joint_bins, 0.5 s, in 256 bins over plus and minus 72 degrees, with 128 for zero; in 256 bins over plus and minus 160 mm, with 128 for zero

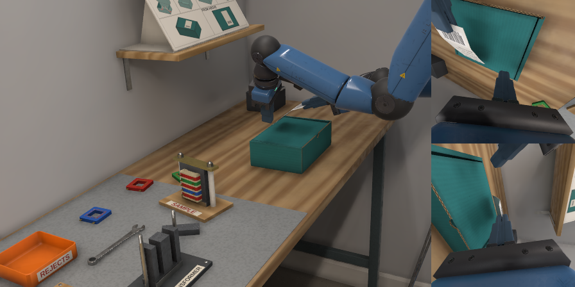R joints -47 -7 106 122 55 -27, 502 11 157, 94 -1 -34, 34 0 94, 0. L joints -1 18 95 22 -101 11, 576 124 144, 18 -37 -91, -1 93 -38, 0. Torso joints 722. Base. Camera -18 1350 595, 50 -79 -36, -86 -51 -7

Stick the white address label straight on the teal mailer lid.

128 128 122 124 125 135 0 122 129 125 126 132 132 0 128 128 128 128
